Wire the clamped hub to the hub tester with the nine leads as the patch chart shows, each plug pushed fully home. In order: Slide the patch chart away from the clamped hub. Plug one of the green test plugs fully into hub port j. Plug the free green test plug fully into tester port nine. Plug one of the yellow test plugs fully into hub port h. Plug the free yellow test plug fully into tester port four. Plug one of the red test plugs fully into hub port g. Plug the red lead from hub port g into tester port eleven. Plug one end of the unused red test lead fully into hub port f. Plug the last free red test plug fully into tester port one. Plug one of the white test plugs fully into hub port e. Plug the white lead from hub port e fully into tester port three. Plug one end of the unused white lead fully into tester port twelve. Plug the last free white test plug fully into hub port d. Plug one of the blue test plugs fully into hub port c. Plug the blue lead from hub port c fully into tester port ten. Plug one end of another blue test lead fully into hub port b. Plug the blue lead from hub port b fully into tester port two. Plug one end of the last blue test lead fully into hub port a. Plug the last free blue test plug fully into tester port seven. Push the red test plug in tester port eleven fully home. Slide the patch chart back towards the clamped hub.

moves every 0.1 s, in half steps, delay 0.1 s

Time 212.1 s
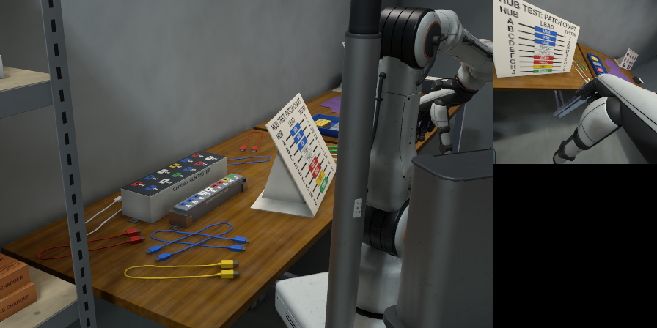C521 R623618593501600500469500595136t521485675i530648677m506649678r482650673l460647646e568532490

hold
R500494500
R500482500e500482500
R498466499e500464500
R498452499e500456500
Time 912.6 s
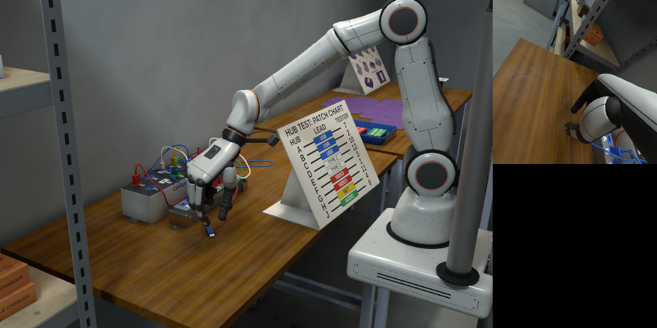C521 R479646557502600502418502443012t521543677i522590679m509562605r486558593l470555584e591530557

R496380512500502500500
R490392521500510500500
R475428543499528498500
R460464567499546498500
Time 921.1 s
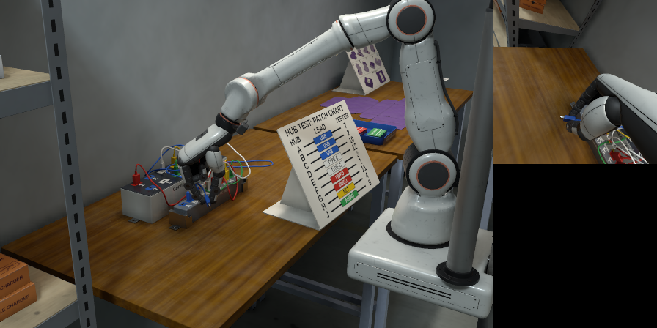C521 R470639569510599499401510505000t518548677i524573675m509564589r486561579l469560572e590530556

R426418508500540500500
R408432510500542500500
R404452515502542499500
R399486521502540499500
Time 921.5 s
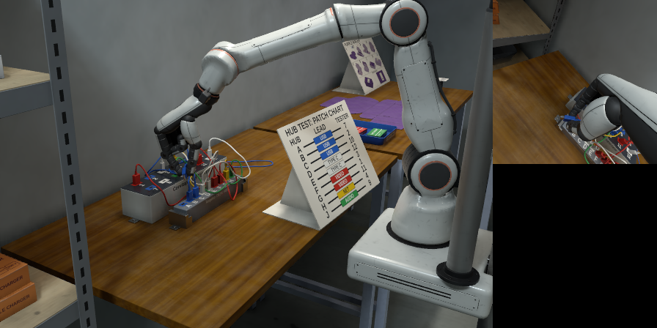C521 R453622571510599496406511534000t518548677i524573675m509564589r486561579l469560572e578533556

R393516527504540502500
R410552530516536502500
R432574531528530503500
R459578522527520504500
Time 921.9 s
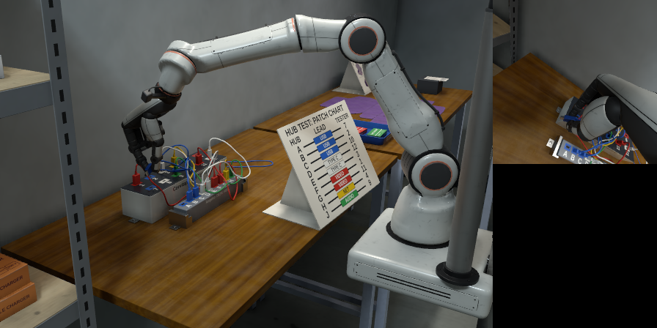C521 R432628577510600500420508559000t518548677i524573675m509564589r486561579l469560572e556546555

R482562512519510504500t502516495i503486494
R496536505512504504500
hold
R503500501
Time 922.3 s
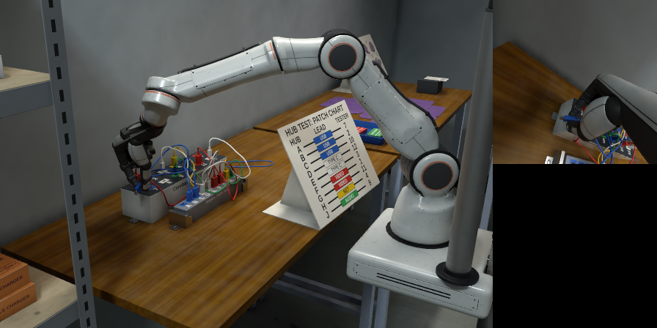C521 R428640580508599511425499566000t518548677i525573675m509564589r486561579l469560572e552549553

hold
hold
hold
R503508501501510497500
R501518502499518496500
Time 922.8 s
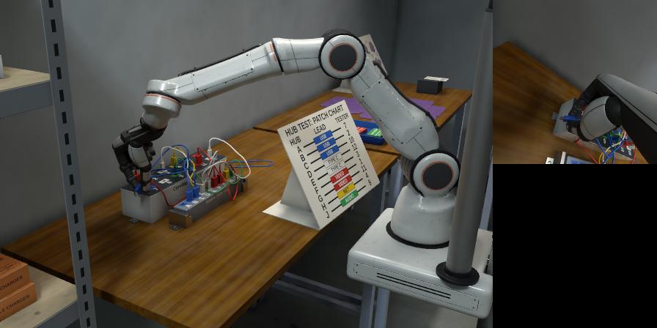C521 R428640580508599511425499566000t518548677i525573675m509564589r486561579l469560572e551550553

R501524502498518497500
R502520503497514499500
R504516502496508501500t501515496
R504514502497502502500
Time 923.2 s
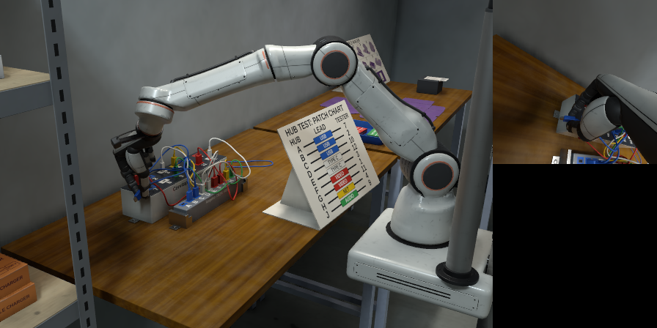C521 R428645580511599508434502575000t518548677i525573675m509564589r486561579l469560572e547554553

R504514502495500503500
R505514504492500505500
R506514506492500505500
R506516506492500505500
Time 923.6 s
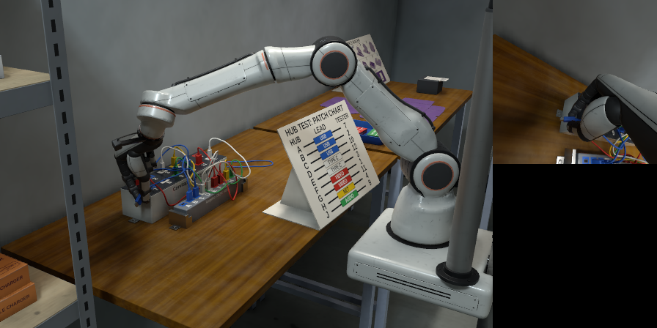C521 R428648580509600503434503575000t516548677i525571675m509564589r486561579l469560572e548553554

R505514504492500505500
R505512504492500505500t505516496i501489495
R503510498
R498506494
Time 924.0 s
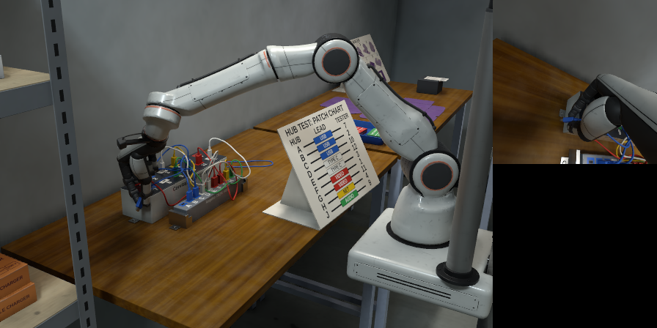C521 R428651580505600498434505575000t516548677i525571675m509564589r486561579l469560572e549552555

R495500489i502488495
R494492487
R497472488
R498448494
